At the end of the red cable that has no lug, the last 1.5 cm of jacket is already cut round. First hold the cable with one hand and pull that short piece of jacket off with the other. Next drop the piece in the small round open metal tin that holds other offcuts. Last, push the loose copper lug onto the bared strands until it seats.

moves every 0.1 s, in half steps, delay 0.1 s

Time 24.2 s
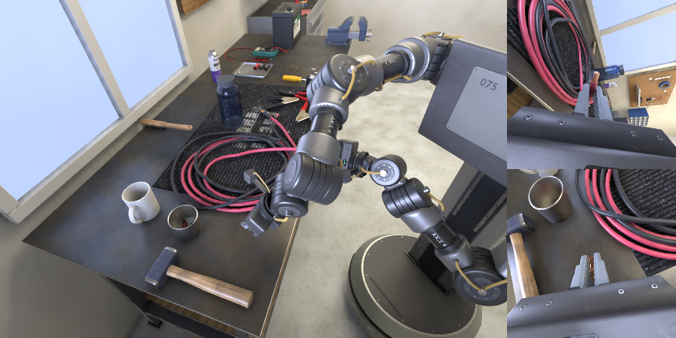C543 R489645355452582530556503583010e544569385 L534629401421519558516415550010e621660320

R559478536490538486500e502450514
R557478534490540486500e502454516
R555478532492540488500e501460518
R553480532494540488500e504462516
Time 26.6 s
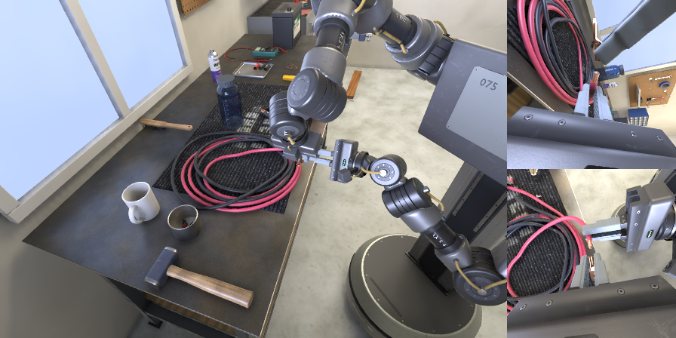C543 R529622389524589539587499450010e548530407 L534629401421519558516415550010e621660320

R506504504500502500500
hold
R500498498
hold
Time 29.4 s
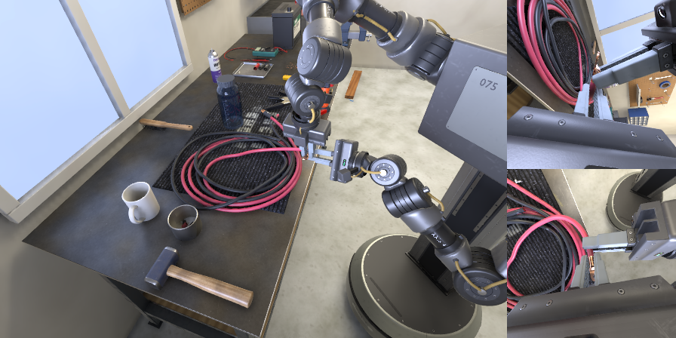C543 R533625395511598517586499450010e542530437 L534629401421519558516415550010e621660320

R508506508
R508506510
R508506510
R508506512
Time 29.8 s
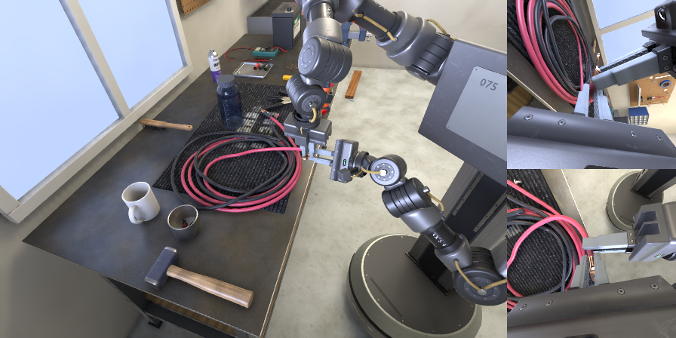C543 R534626396510598517587499450010e541530439 L535630402421519559516415550010e621660320

R500500500502500498500 L500500500500500500500
L500498498
hold
hold
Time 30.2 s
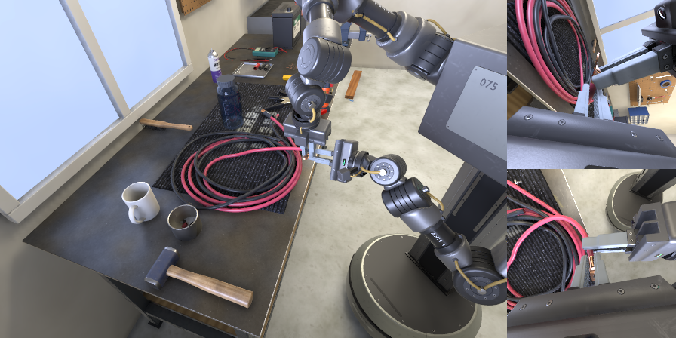C543 R534626396511598517587499450010e541531438 L535630402422519559516415550010e621660320

hold
hold
R502500500502500500516
hold
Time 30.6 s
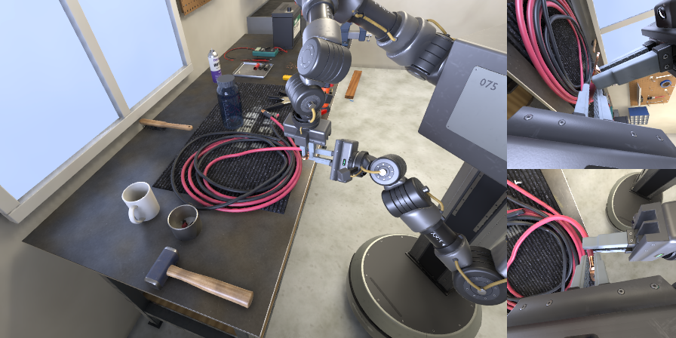C543 R534626396511598517587499450010e541531438 L535630402422519559516415550010e621660320

hold
hold
hold
hold
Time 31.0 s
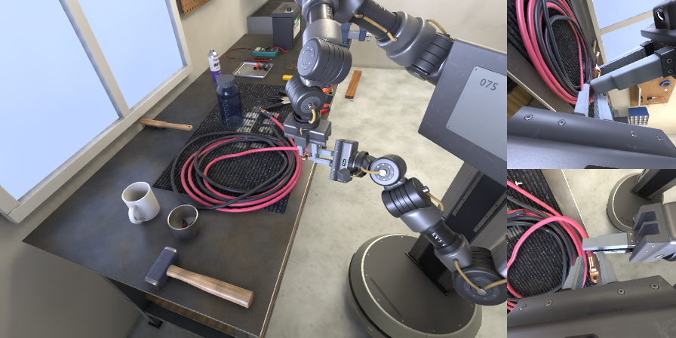C543 R534626396511598518587499450026e541531438 L535630402421519559516415550010e621660320

R500490498
R498472494
R494452494500498500500
R490440498502494500500
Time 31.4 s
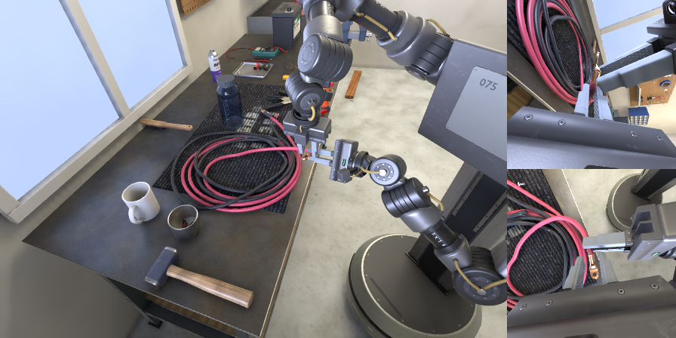C543 R533621395511598518587499450026e543528438 L535630402421519559516415550010e621660320

R488440508506486500503 L498500494500500496500
R487454522510474500500 L486504486502500490500
R487468534514466500505 L471506473505498480500
R485474540514464500500e527470483 L459508463507498470500
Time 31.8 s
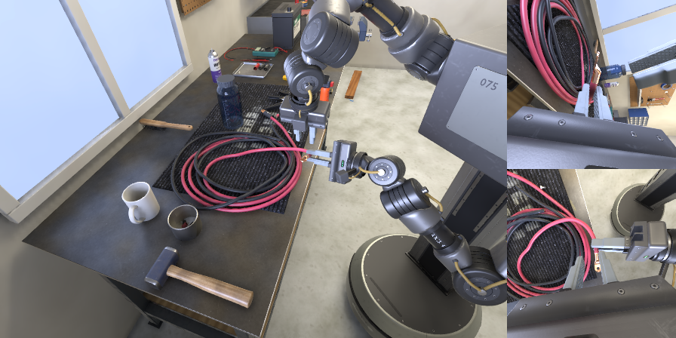C543 R531612398508597524592501461032e547523436 L533630400422522559512414549010e620659320

R483474542516462500500 L449510452507498464500
R483474540516462500500 L447512448507498462500
R483474538516462500504 L447512450507496460500e440442488
R483474538514462500500 L447516450507496460500e435432472
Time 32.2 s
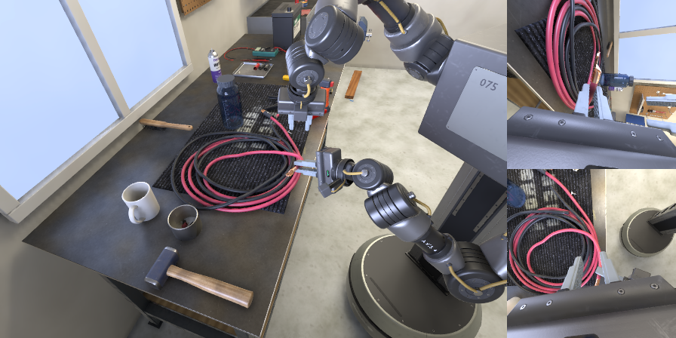C543 R527607406500594535599504487036e552517433 L523633391429537560491411544010e612652318

R483474540514464500500 L447518452507496460500e437428464
R483476540514464500500 L449524450507496460500
R483474540516462500504 L451524451507496460500
R483474540516462500500 L451524453507496460500e453424479
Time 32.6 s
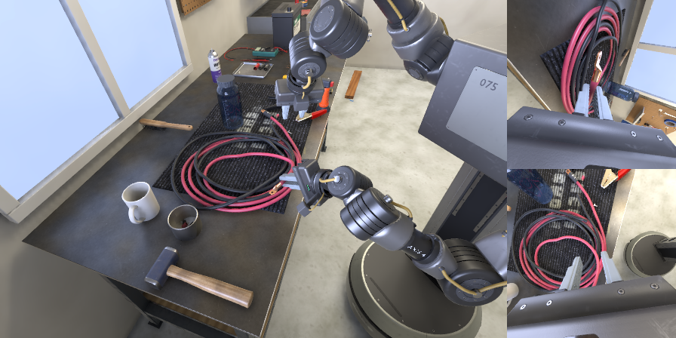C543 R523602413490590542599505513040e556513433 L513637381440552561465414538010e600639313

R483474538514462500500 L451526455507496462500e453416475
R483474538514462500500 L449534450507494462500
R483474536514464500504 L455544455507494466500
R483476532514468502500 L467550465505496476500
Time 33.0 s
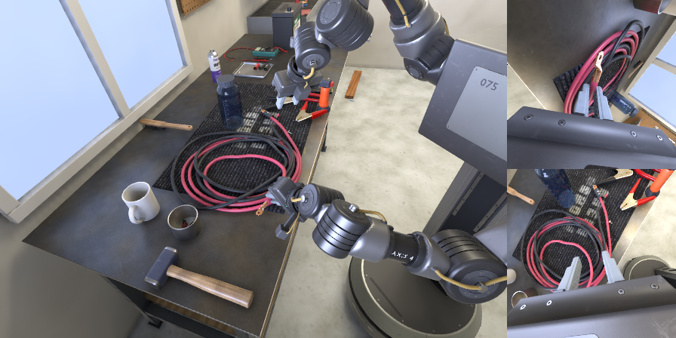C543 R520597421478586547592502539044e560509436 L503643372454562564443424533010e590622309

R485480528512472502500e520484513 L477548475502496486500
R489484520508480500500 L488538486500496494500
R496490512506486500500 L494524494
hold
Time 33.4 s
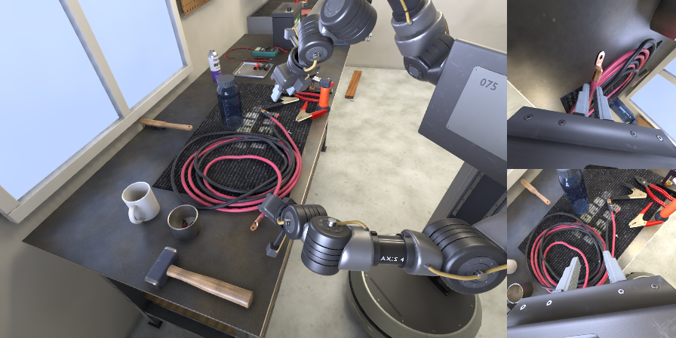C543 R517593426469582548584500555043e564506439 L500652368459565565436429530010e587614310

hold
hold
L498502498500498500512
hold
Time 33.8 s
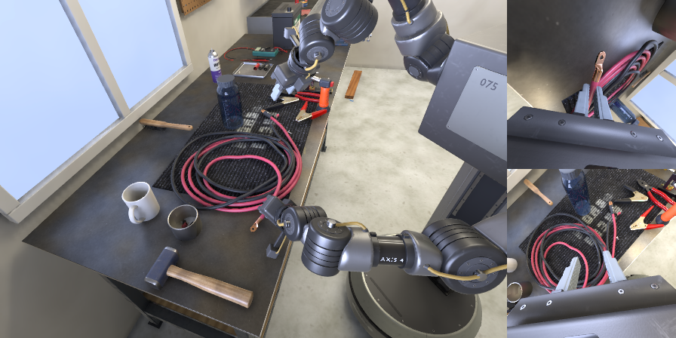C543 R517593426468582548583499556043e564506439 L500653368459565564436429530010e587615310

hold
hold
hold
L506490494
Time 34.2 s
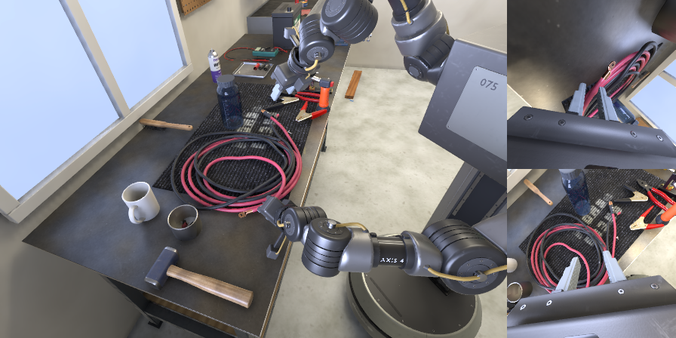C543 R517593426468581548583499556043e564506439 L499653367459565564436429530022e587615310

L510476484498500500506
R500498500 L519462475498498500500
L525454469496494502507
L535444467492488508500e519528457
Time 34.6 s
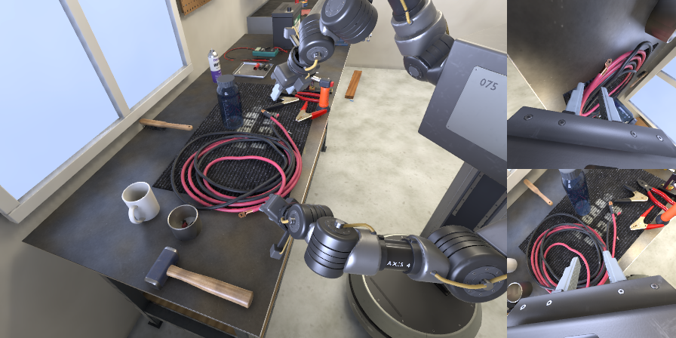C543 R517593426468582548583499556043e564506439 L502647364458565563436430530034e588616307

L545432463486480512506e520518441
L551426463482476513500e514494428
L553426466480476513503e506466426
L547436471484478512500e500450436
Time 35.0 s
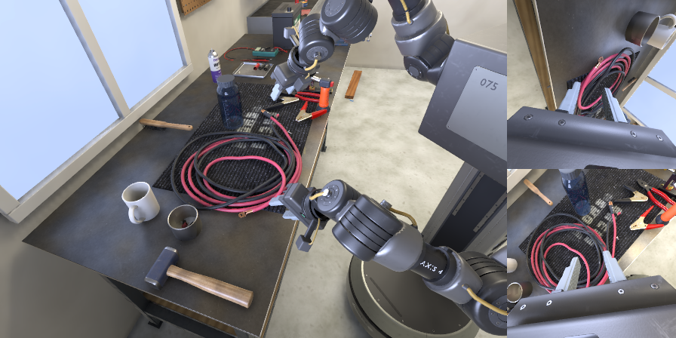C543 R517593426468582548583499556043e564506439 L511634357445567549437428528044e592620296

L537450477488484510500e497448450
L522472485492490504500e497462470
hold
hold
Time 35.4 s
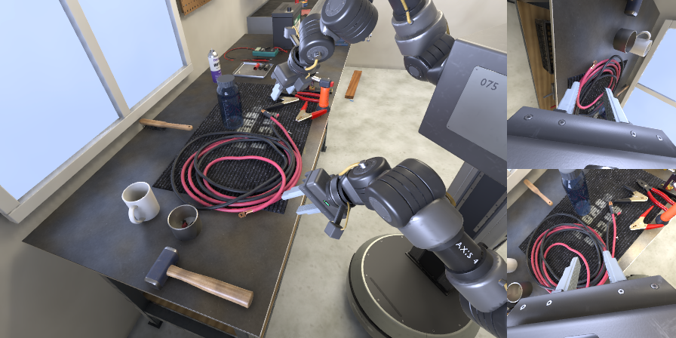C543 R517593426468582548583500556043e564506439 L517625353436567538438426528044e592611286

hold
hold
hold
hold
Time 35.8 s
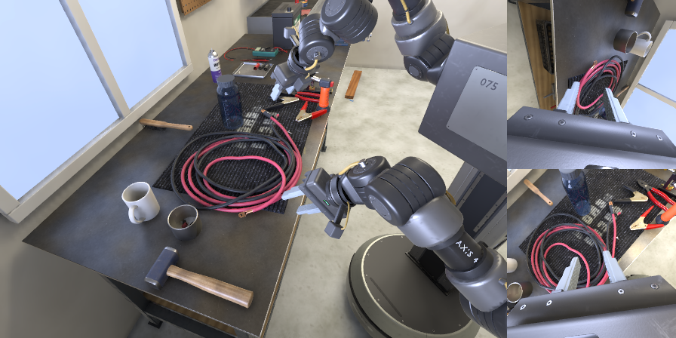C543 R517593426468582548583499556043e564506439 L517626353437568538438427528044e592610286

hold
hold
hold
hold
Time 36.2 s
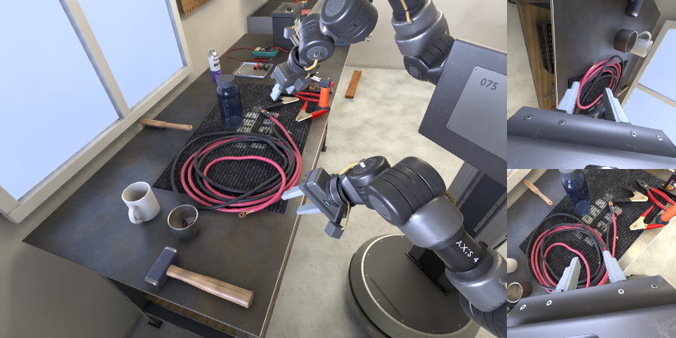C543 R517593426468581548583499556043e564506439 L517626353437568538438427528044e592610286

hold
hold
hold
hold
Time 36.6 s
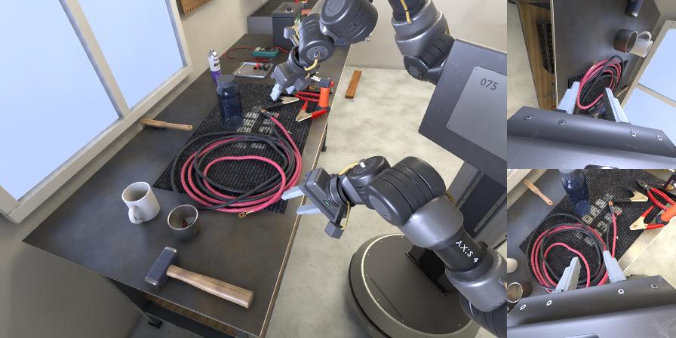C543 R517593426468581548583499556043e564506439 L517626353437568538438427528044e592610286

done
